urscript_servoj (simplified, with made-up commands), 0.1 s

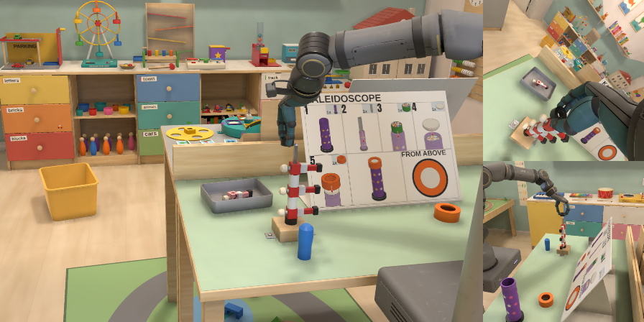R joints -17 9 40 97 -42 60 72, 387 310 230, 0 0 -100, 100 -2 0, 21, tips 13 22 104, 17 55 105, 3 56 105. Torso joints 442. Base. Camera -609 614 547, 92 -19 -34, -20 -98 3
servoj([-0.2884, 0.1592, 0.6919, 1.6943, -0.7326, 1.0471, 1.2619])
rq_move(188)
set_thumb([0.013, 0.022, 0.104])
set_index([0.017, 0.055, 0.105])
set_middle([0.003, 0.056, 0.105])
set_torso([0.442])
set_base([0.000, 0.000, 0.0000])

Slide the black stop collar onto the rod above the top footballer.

servoj([-0.2324, 0.0974, 0.6698, 1.7243, -0.6653, 1.0150, 1.1720])
rq_move(235)
set_thumb([0.014, 0.033, 0.102])
set_index([0.017, 0.047, 0.103])
set_middle([0.004, 0.052, 0.104])
set_base([0.000, 0.000, -0.0002])
